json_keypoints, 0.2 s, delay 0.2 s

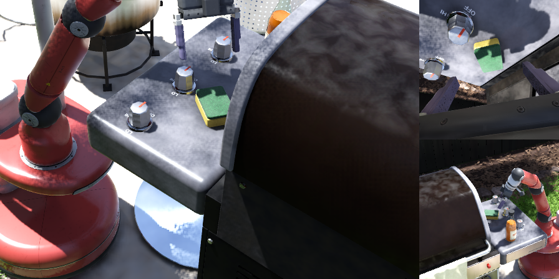R 531 116 990, 37 -27 -89, 59 81 0, 110. Camera 1065 -716 1734, -36 59 -72, 81 58 7
{"arm": {"points": [486.9, 148.1, 1097.4, 492.6, 63.9, 990.4, 568.9, 168.6, 990.4]}}

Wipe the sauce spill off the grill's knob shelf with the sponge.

{"done": true}
